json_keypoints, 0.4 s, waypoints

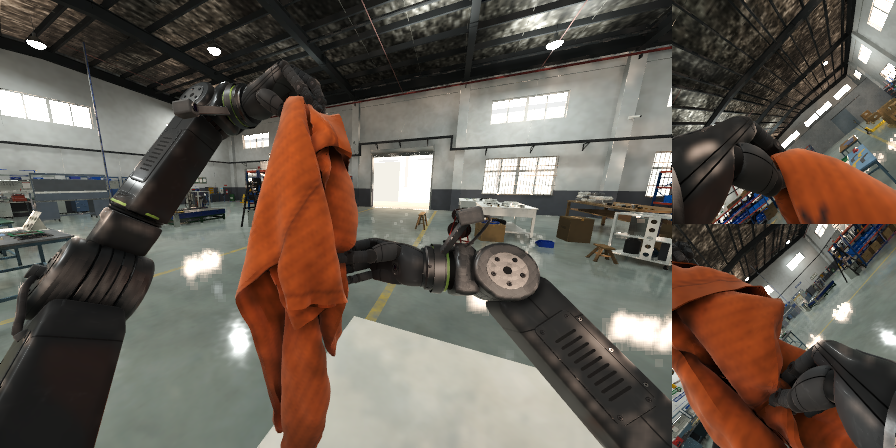R 399 181 1398, -76 65 0, 65 76 0, 0, tips 14 35 105, 19 45 106, 4 44 106, -10 38 102, -23 40 92. L 411 224 1594, 11 -81 -57, -8 56 -82, 0, tips 14 -32 105, 19 -44 106, 4 -42 106, -10 -38 103, -24 -40 92. Base. Head 28 10. Camera 137 46 1498, 87 46 -18, 47 -88 0
{"right": {"points": [490.2, 103.6, 1397.9, 392.1, 173.4, 1397.8, 405.0, 188.7, 1397.9], "thumb": [13.6, 34.7, 105.5], "index": [18.8, 44.9, 106.2], "middle": [4.0, 44.5, 106.1], "ring": [-10.3, 37.9, 102.5], "little": [-23.2, 40.0, 91.9]}, "left": {"points": [396.8, 321.7, 1662.7, 409.8, 229.7, 1586.1, 411.4, 218.4, 1602.5], "thumb": [13.7, -31.8, 104.7], "index": [18.8, -43.6, 106.0], "middle": [4.3, -42.4, 105.6], "ring": [-10.4, -38.3, 102.5], "little": [-23.6, -39.8, 91.6]}, "base": [0.0, 0.0, 0.000], "head": [0.487, 0.174]}

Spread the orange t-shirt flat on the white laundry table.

{"right": {"points": [490.2, 103.8, 1436.6, 392.1, 173.6, 1437.0, 405.0, 188.9, 1437.0], "thumb": [18.2, 75.5, 79.1], "index": [14.9, 21.1, 93.7], "middle": [4.2, 31.2, 98.4], "ring": [-10.3, 38.6, 102.4], "little": [-23.4, 40.2, 91.9]}, "left": {"points": [396.5, 321.6, 1702.2, 409.5, 229.6, 1625.5, 411.1, 218.4, 1641.9], "thumb": [18.9, -70.7, 80.6], "index": [14.9, -19.0, 92.8], "middle": [4.3, -29.8, 99.1], "ring": [-10.4, -38.9, 102.4], "little": [-23.5, -39.8, 91.6]}, "base": [0.0, 0.4, 0.000]}
